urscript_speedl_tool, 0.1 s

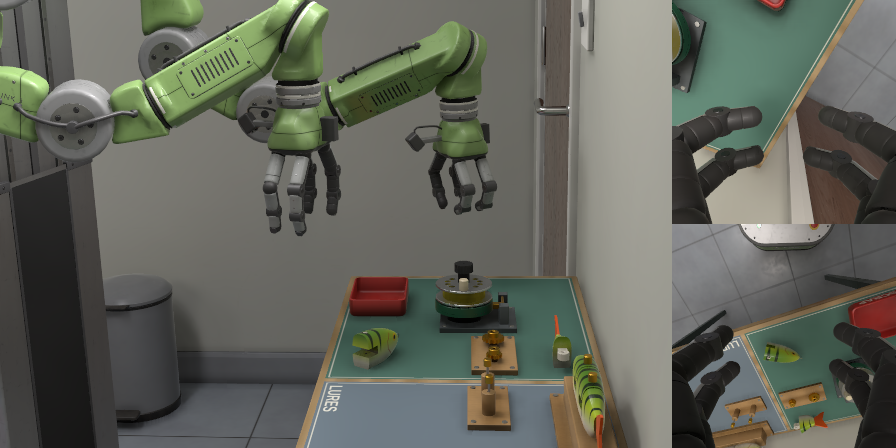R -58 385 1442, 0 100 0, 40 0 92, 85, tips 18 -51 147, 18 50 147, -18 50 147, -18 -50 147. L 185 456 1697, 3 100 1, -34 0 94, 43, tips 18 34 135, 18 -25 131, -18 -25 131, -18 25 131. Base. Camera 1359, -1 27 96, 100 4 0

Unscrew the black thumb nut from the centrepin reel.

speedl(in_tool([0.000, 0.000, 0.000, 0.00, 0.00, 0.00]), a=5) # right
rq_move(82) # right
set_thumb([0.000, 0.000, 0.000]) # right
set_index([0.000, 0.000, 0.000]) # right
set_middle([0.000, 0.000, 0.000]) # right
set_ring([0.000, 0.000, 0.000]) # right
speedl(in_tool([0.012, -0.133, 0.003, 0.06, 0.01, 1.87]), a=5) # left
rq_move(187) # left
set_thumb([0.000, -0.019, -0.002]) # left
set_index([0.000, 0.000, 0.000]) # left
set_middle([0.000, 0.000, 0.000]) # left
set_ring([0.000, 0.000, 0.000]) # left
set_base([0.000, 0.000, 0.00])
